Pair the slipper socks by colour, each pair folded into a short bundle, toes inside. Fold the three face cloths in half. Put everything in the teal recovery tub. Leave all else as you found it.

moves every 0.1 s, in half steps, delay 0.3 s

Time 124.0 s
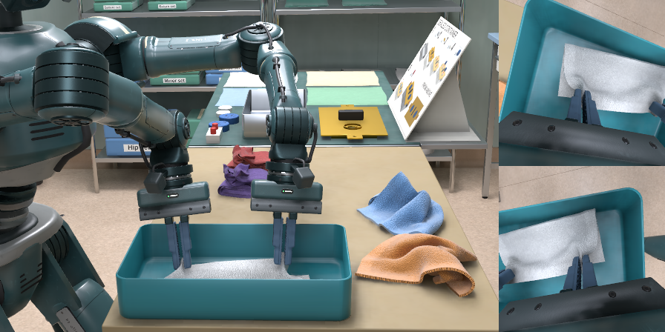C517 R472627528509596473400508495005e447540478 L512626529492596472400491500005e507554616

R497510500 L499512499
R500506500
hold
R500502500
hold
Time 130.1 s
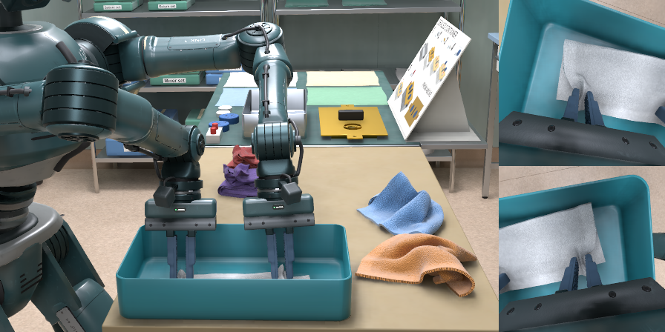C517 R471632528498596474400497499014e449546479 L512632529504596474400503498012e507553614

R501502499 L500502500
R501504499 L500502500
hold
hold
R499500501500500500504 L501502501500500500506
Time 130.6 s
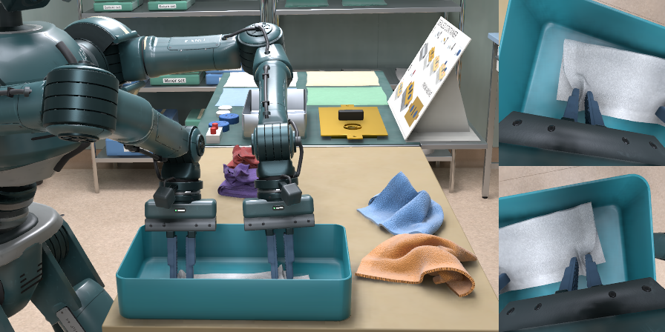C517 R471633528498596474400497499014e449546479 L512633529504596474400503498012e507554614

R497502500 L503504500
R494502500500500500505 L506502500500500500509
R494502500 L506502500
R496502499500500500505 L506502500500500500505
R494502500 L506502500
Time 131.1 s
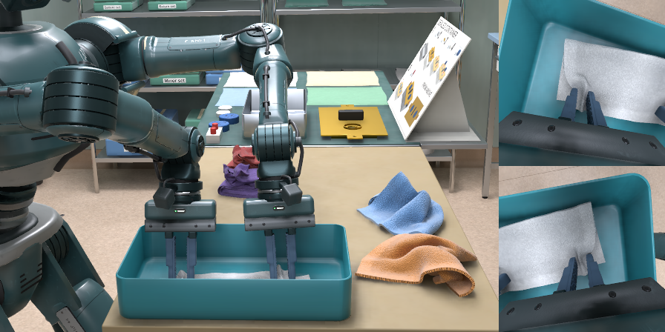C517 R471633528498597474400497499018e449546479 L512633529504596474400503498018e507554614

R494502500500500500505 L506502500501500499505
R494502500 L506502500
R496502499501500501504 L506502500500500500504
R496502499 L508502500
R496502499500500500505 L506502500500500500505
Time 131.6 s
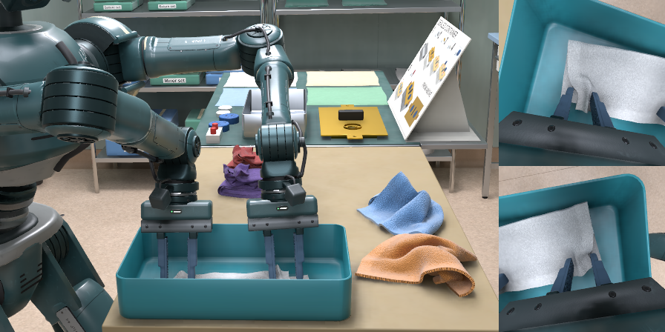C517 R469633528498597474400497499033e449546479 L513633529504596474400503498033e507554614

R494502500 L506502500
R494500500499500501504 L506502500500500500504
R494502500 L506502500
R496502499 L506504500
hold
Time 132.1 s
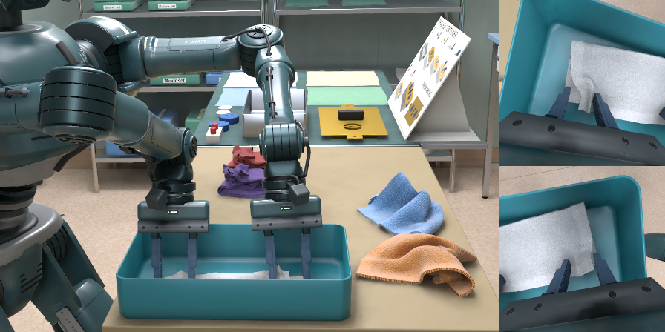C517 R468633528498597474400497499042e449546478 L515633529504596474400503498042e507555614

L503502500
R500502500
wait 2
L500496500
L500492500
L500488500
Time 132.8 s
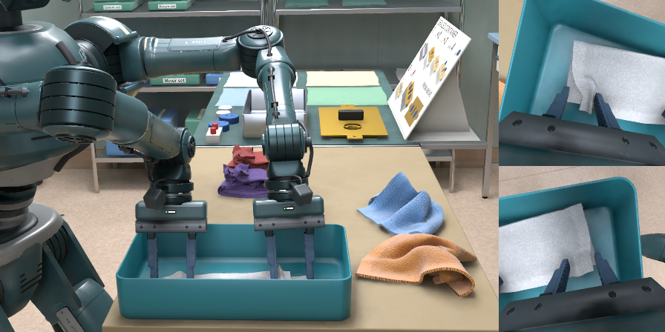C517 R467633528497596474400497499046e449546478 L516633529503596474400503498046e507555614

L499484499
L493486499500500497500
L489490500
L480492503501498496500
L475494503500498494500
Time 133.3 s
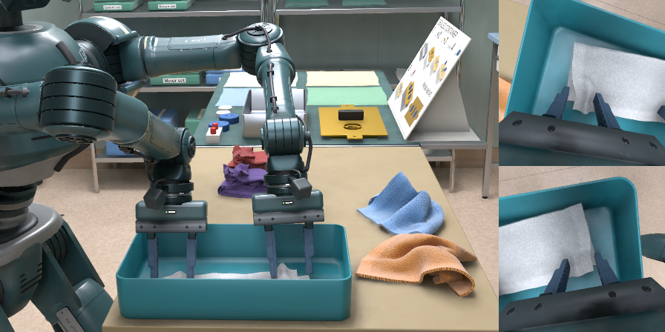C517 R467633528497596474400497499046e449546478 L515630529504596474400503498046e507554614

L470496502500498494500
L475498503
L483500503500498497500
L492504500
L496512499
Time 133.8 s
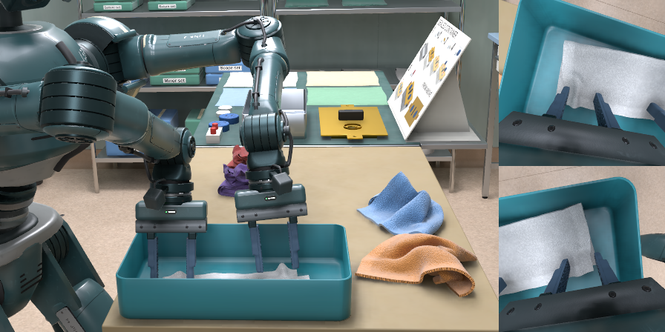C517 R467633528497596474400497499046e449546478 L509629529508596474400508497046e507551614

L497518500
L500516500
L500512500e499500490
L500508500
L500504500
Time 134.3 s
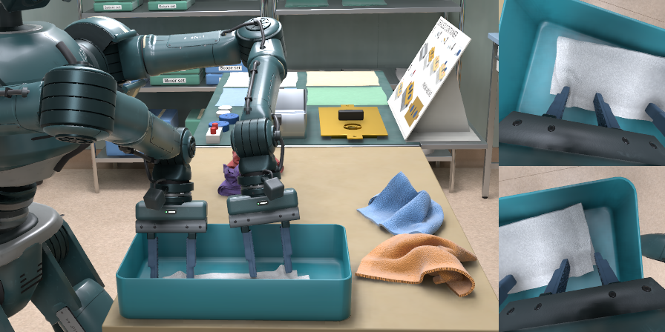C517 R467633528497596474400497499046e449546478 L507631530509596474400509496046e507551614

hold
hold
R500496500 L500496500
R499490501 L500490500
R499484501 L500482500
R500478503 L499476501
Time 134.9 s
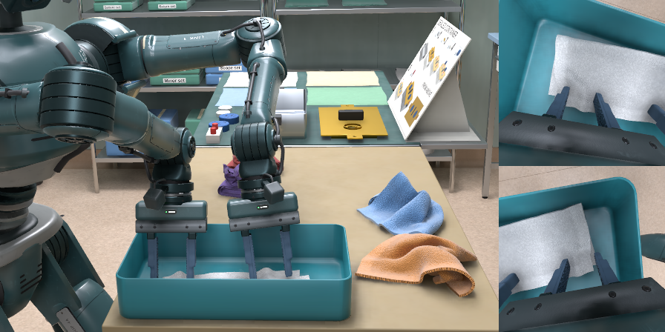C517 R467633528497596474400497499046e449546478 L507632530509596474400509496046e506551613

R500472503 L500472503
R500468503 L501468504
R500464503500496500500 L501464507500496500500
R501462504499490499500 L501462510499490501500
R503462506499482499500 L504460516497484503500
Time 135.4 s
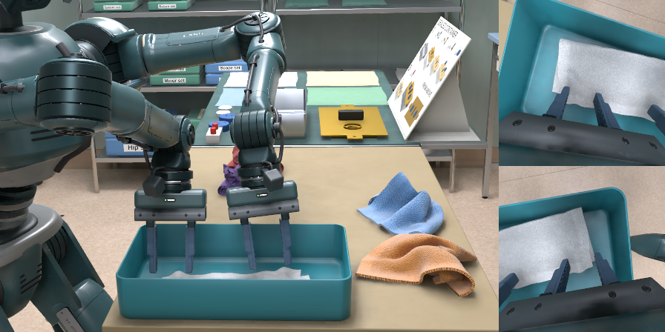C517 R467627529497596474400497499046e448543478 L507627530509596474400509496046e506549615

R503464506499476499503 L509458523499478504497
R506464506499474499500 L514458531499476504500e496474533
R506466506499474499500 L519460535496476504500e495474542
R507468507499474499500 L521466541496476504500
R509470506499474499500 L523470545497476506500
